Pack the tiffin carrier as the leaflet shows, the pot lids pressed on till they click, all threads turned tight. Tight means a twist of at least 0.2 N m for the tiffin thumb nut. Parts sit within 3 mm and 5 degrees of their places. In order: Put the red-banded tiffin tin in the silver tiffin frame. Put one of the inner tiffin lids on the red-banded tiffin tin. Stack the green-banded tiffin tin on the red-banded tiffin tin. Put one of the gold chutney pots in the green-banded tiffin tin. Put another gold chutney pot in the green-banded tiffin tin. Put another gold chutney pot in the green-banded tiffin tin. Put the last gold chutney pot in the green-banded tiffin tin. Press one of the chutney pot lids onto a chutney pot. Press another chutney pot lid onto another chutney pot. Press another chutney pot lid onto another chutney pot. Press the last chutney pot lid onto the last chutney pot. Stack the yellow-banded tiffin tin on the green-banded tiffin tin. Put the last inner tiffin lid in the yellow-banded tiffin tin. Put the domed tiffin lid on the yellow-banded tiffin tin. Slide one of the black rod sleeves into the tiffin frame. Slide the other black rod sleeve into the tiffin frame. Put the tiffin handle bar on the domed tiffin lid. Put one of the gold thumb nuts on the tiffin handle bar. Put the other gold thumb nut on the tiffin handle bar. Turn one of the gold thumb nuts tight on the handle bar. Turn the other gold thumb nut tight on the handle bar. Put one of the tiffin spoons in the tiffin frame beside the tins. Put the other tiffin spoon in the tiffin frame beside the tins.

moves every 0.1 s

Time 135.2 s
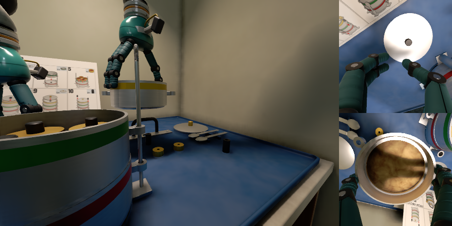C510 R485496332500600499437499423126t500422644i512576645m488575645e555439317 L428519305500600499600500493024t500521645i512480647m488480646e385456243 E478509

B496509454
B497506468
B499503484
hold
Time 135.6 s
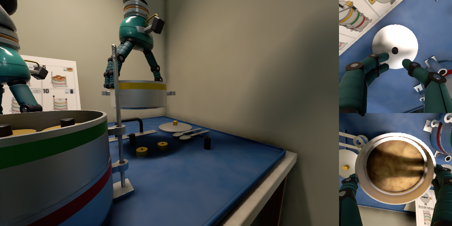C510 R485496332500600499437499423126t500422644i512576645m488575645e557439315 L428519305500600499600500494024t500521645i512480647m488480646e385456245 E478509

hold
hold
hold
hold
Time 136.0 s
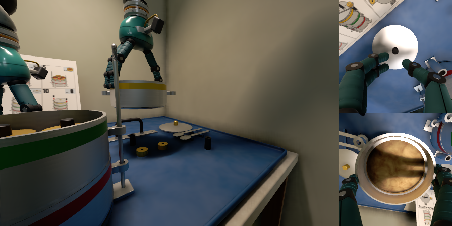C510 R485496332500600499437499423126t500422644i512576645m488575645e557439315 L428519305500600500600500493024t500521645i512480647m488480646e385456245 E478509

E510501
E535502
E569503
E599503
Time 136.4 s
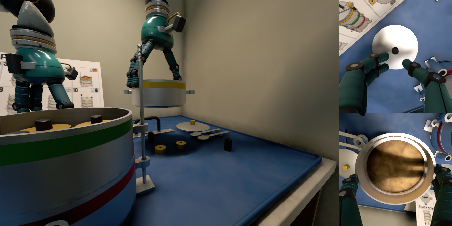C510 R503496333500600499425499434126t500422644i512576645m488575645e572439304 L443519317500600500597500477024t500521645i512480647m488480646e390455264 E488510

E614504
E610504
E587503
hold
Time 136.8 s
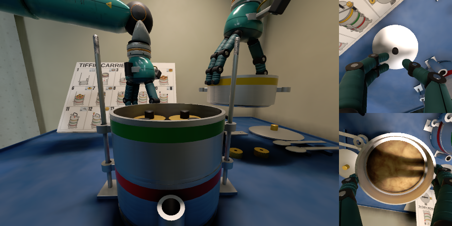C511 R546496324499600500405499470126t500422644i512576645m488575645e597439270 L484518333500600500580500440024t500521645i512480647m488480646e415455306 E512510

hold
hold
hold
hold
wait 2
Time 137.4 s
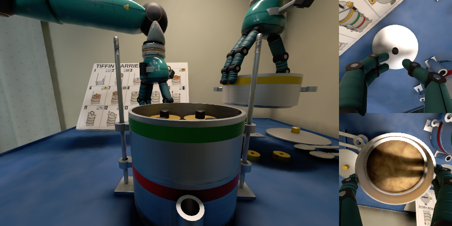C511 R554496320499600500402499478126t500422644i512576645m488575645e601439262 L493518334500600500575500433024t500521645i512480647m488480646e422455313 E516511

R487486495500496500500
R474473490500493500500
R465464488500490500500
R463463487500489500500
